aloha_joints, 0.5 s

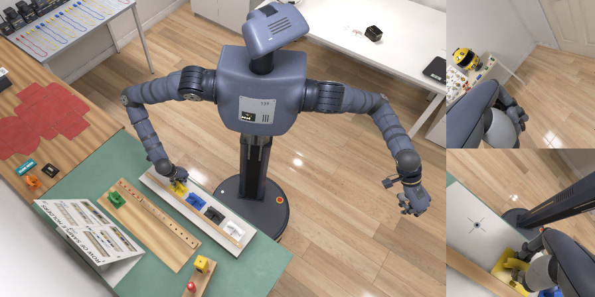R joints -19 63 -35 108 -122 60 55, 192 -351 72, 32 -10 -94, -84 43 -33, 1, tips 14 36 124, 24 51 125, 7 53 125, -10 42 56, -22 42 51. L joints -44 42 52 125 40 -75 36, 302 565 343, 1 0 -100, -75 -67 0, 0, tips 21 -44 80, 18 -47 124, 6 -44 74, -10 -40 66, -22 -38 60. Torso joints 941. Base. Camera 836 36 1444, -53 -12 -84, -17 98 -3
[-0.772, 0.733, 0.916, 2.177, 0.699, -1.304, 0.622, 0.00, 0.021, -0.044, 0.080, 0.018, -0.047, 0.124, 0.006, -0.044, 0.074, -0.010, -0.040, 0.066, -0.022, -0.038, 0.060, -0.335, 1.097, -0.618, 1.890, -2.132, 1.055, 0.965, 0.01, 0.014, 0.036, 0.124, 0.024, 0.051, 0.125, 0.007, 0.053, 0.125, -0.010, 0.042, 0.056, -0.022, 0.042, 0.051, 0.941, 0.000, 0.000, 0.000]

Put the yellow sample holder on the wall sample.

[-0.772, 0.733, 0.916, 2.178, 0.699, -1.305, 0.622, 0.00, 0.022, -0.044, 0.080, 0.017, -0.049, 0.125, 0.006, -0.043, 0.074, -0.010, -0.040, 0.067, -0.023, -0.039, 0.060, -0.334, 1.096, -0.617, 1.887, -2.132, 1.054, 0.963, 0.09, 0.014, 0.031, 0.124, 0.024, 0.055, 0.125, 0.007, 0.058, 0.125, -0.011, 0.043, 0.056, -0.022, 0.042, 0.051, 0.941, 0.000, 0.000, 0.000]
